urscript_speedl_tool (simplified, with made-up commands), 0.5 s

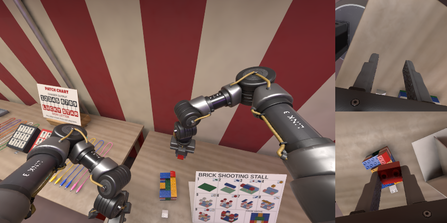R 70 552 301, 0 100 1, 98 0 -22, 30. L -199 695 94, 0 100 0, -2 0 100, 38. Base. Head -6 40. Camera 825, 0 64 76, 100 0 0

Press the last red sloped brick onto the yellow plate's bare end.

right: speedl(in_tool([-0.126, -0.046, 0.025, 0.00, -0.01, -1.30]), a=5)
right: rq_move(255)
left: speedl(in_tool([0.000, 0.000, 0.000, 0.00, 0.00, 0.00]), a=5)
left: rq_move(166)
set_base([0.000, 0.000, 0.000])
set_head([0.00, 0.00])
